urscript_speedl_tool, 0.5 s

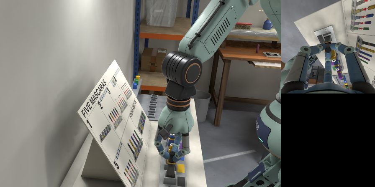R 107 462 629, 0 100 0, -56 0 83, 13, tips 0 -14 146, 13 7 146, -12 7 147. Base. Camera 559, 2 41 91, 100 -4 0

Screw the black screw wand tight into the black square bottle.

speedl(in_tool([-0.001, 0.000, 0.001, -0.01, 0.00, 1.92]), a=5)
rq_move(254)
set_thumb([0.000, 0.000, 0.000])
set_index([0.000, 0.000, 0.000])
set_middle([0.001, -0.002, -0.002])
set_base([0.000, 0.000, 0.000])
